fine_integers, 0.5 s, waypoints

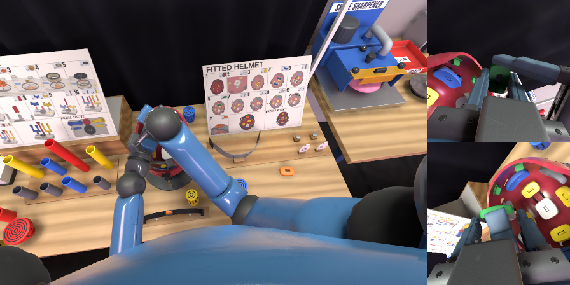R 503 131 253, 61 30 -74, -37 -72 -59, 62. L 512 128 250, 96 -27 1, -17 -57 80, 33. Base. Head -8 61. Camera 95 -9 805, 48 -7 -88, -14 -99 0
50310,13124,25269,-24175,7618,-7143,6167,51172,12831,25019,16812,5750,14833,3272,0,0,0,-1404,10685

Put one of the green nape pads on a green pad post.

50318,13132,25277,-24138,7581,-7250,1612,51165,12829,25020,16812,5749,14834,0,-5,-13,-1,-1392,10681
